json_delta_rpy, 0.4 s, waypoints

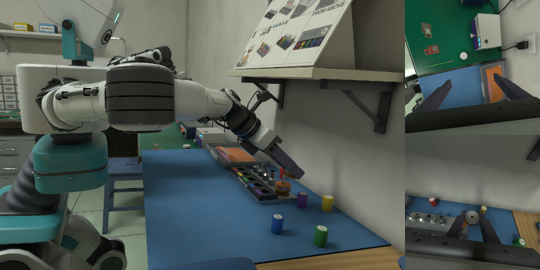R 584 -355 98, 76 -11 -64, -14 -99 0, 41. L 465 222 169, 37 -5 -93, 92 -13 37, 128. Base. Camera 111 -880 326, 37 91 -21, 93 -37 4

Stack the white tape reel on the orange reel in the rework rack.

{"right": {"position": {"x": 4.7, "y": 33.6, "z": 0.0}, "rotation": {"roll": 0.1, "pitch": 0.0, "yaw": 0.1}, "grip": 0.27}, "left": {"position": {"x": -0.1, "y": -0.1, "z": 0.1}}}
